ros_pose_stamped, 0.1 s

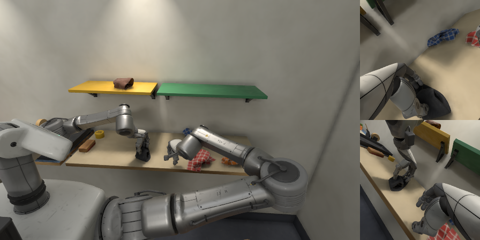R 502 -293 68, 29 11 -95, 89 35 31, 38, tips 14 24 134, 25 78 136, 6 78 135, -11 79 131. L 601 -122 49, 7 -2 -100, -97 22 -7, 49, tips 13 -18 134, 25 -83 135, 6 -83 135, -12 -83 131. Base. Camera -238 -360 622, 91 4 -42, 5 -100 2
right_pose: {position: {x: 0.5021, y: -0.2935, z: 0.0682}, orientation: {x: 0.556, y: 0.816, z: 0.127, w: 0.090}}
right_gripper: {position: 0.0379}
right_thumb: {thumb_x: 0.0141, thumb_y: 0.0236, thumb_z: 0.1342}
right_index: {index_x: 0.0250, index_y: 0.0776, index_z: 0.1357}
right_middle: {middle_x: 0.0061, middle_y: 0.0777, middle_z: 0.1350}
right_ring: {ring_x: -0.0113, ring_y: 0.0785, ring_z: 0.1313}
left_pose: {position: {x: 0.6006, y: -0.1223, z: 0.0494}, orientation: {x: -0.622, y: 0.782, z: -0.028, w: 0.021}}
left_gripper: {position: 0.0486}
left_thumb: {thumb_x: 0.0133, thumb_y: -0.0184, thumb_z: 0.1340}
left_index: {index_x: 0.0248, index_y: -0.0832, index_z: 0.1355}
left_middle: {middle_x: 0.0064, middle_y: -0.0832, middle_z: 0.1354}
left_ring: {ring_x: -0.0118, ring_y: -0.0832, ring_z: 0.1311}
base: {forward: 0.0000, left: 0.0000, turn_left: 0.000}

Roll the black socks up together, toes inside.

right_pose: {position: {x: 0.5021, y: -0.2933, z: 0.0682}, orientation: {x: 0.556, y: 0.816, z: 0.127, w: 0.090}}
right_gripper: {position: 0.0378}
right_thumb: {thumb_x: 0.0145, thumb_y: 0.0243, thumb_z: 0.1345}
right_index: {index_x: 0.0252, index_y: 0.0779, index_z: 0.1354}
right_middle: {middle_x: 0.0061, middle_y: 0.0781, middle_z: 0.1350}
left_pose: {position: {x: 0.6007, y: -0.1226, z: 0.0380}, orientation: {x: -0.622, y: 0.782, z: -0.033, w: 0.023}}
left_gripper: {position: 0.0489}
left_thumb: {thumb_x: 0.0135, thumb_y: -0.0186, thumb_z: 0.1341}
left_index: {index_x: 0.0247, index_y: -0.0827, index_z: 0.1355}
left_middle: {middle_x: 0.0064, middle_y: -0.0828, middle_z: 0.1353}
left_ring: {ring_x: -0.0117, ring_y: -0.0833, ring_z: 0.1311}
base: {forward: -0.0002, left: 0.0000, turn_left: 0.000}
